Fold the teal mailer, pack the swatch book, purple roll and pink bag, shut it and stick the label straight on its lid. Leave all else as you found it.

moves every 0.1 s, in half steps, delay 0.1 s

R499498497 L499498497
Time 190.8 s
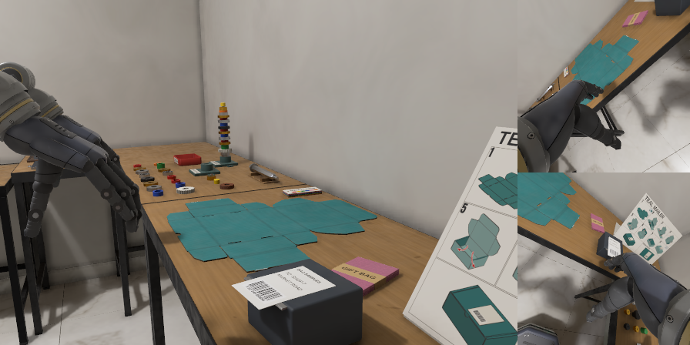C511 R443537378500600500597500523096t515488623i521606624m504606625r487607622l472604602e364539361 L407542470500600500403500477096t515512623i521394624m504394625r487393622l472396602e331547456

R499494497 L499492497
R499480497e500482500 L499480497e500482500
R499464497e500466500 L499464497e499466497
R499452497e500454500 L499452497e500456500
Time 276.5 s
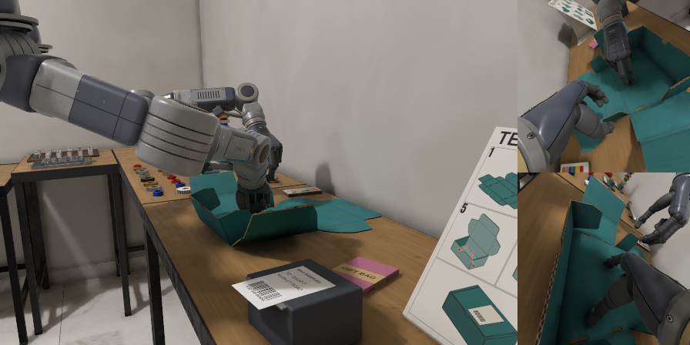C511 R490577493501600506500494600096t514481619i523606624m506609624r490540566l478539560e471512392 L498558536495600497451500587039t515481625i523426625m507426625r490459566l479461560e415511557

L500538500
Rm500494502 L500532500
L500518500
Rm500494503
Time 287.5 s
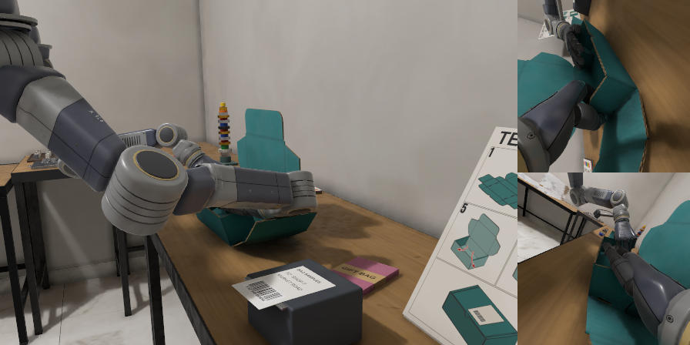C511 R483576475465588532464456582029t555604575i526643597m505654602r482645597l460622586e461529388 L477573525548584526451502587000t509460624i525450625m501447624r490457556l478458550e369543556

R516514508
R516516508
R514516508
R509516505
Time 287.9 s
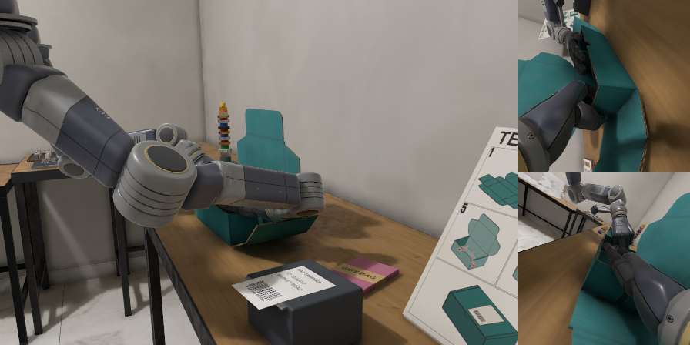C511 R488578477465588531464456583029t555604574i526643597m505654602r482645597l460622586e463528392 L477573525548584526451502587000t509460624i525450625m501447624r490457556l478458550e369543556

R507520503
R506520502
R504520501
Rt499501500
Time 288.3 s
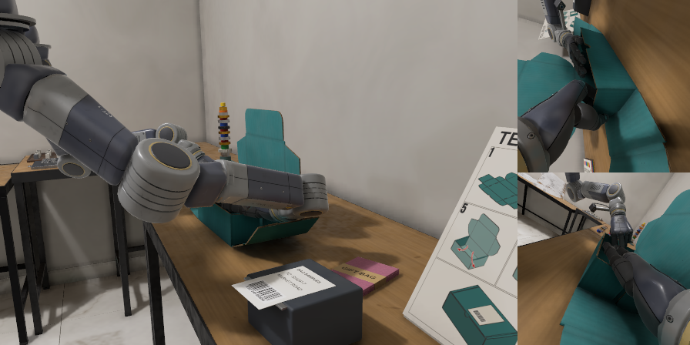C511 R489579478466588532464456582030t556604574i526643597m505654602r482645597l460622586e464528395 L476573525549584526451502587000t509460624i525450625m501447624r490457556l478458550e369543556

hold
hold
Rt498500501
R500520500 L499520502500500504500t505485494i497506497m503506497
R500522500t497500501 L499506502499500502500t500501500i500501500m500501500
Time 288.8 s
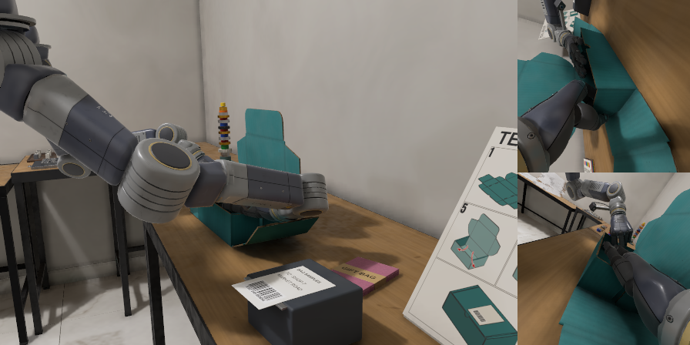C511 R490579478466589532464457583029t557604574i526643597m505654602r482645597l460622586e464528395 L476573526549583526451502587000t509460624i525450625m501447624r490457556l478458550e369543556

L499500502500500500500t500501500i500499500m499499500
Rt497501501 Lt500502500i501497500m498498500
R497522497t500500501 L498490499t501502500i501496500m499496500
Rt498500501 L498468499t502507500i501489500m499491500r500501502l500501501
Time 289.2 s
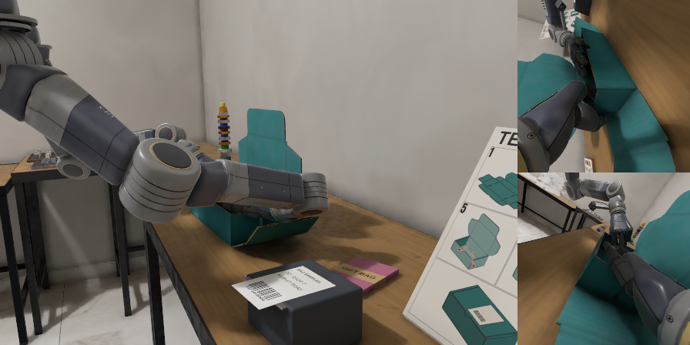C511 R490579478467589532463457583029t556604574i526643597m505654602r482645597l460622586e464528395 L476572526549583526451502587002t509464624i526448625m500445625r490457556l478458550e368544556

Rt498500501 L498446499t504515500i500485500m502483500r500502506l501502505e514476525
L496438499t504521500i500480501m503477501r500501504l500502504
Rt499500501 L490436509497498507500t503516500i500482501m503484501r500501503l501501505
L477436528493494519500t502509500i498488500m503492500r500501505l501501504
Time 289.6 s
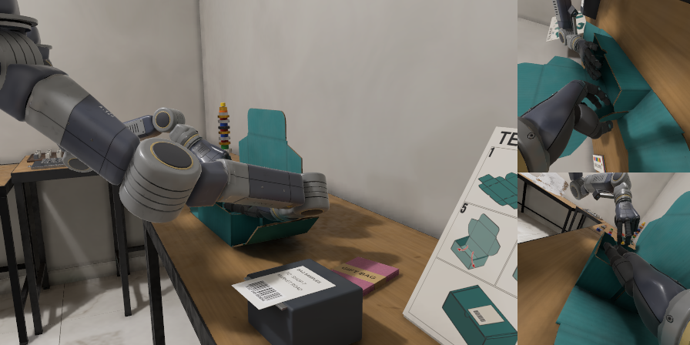C511 R490579479467589532463457583029t555604574i526643597m505654602r482645597l460622586e464527395 L475561526548584526451502587040t513481624i526428625m502424625r490459560l478460555e371540560

L466440549489488528500m503498500l501501504
L457448567484484537500r500500504l500500502
L452456576482482542500l500500501
L451458578481482544500m501500500e503442537
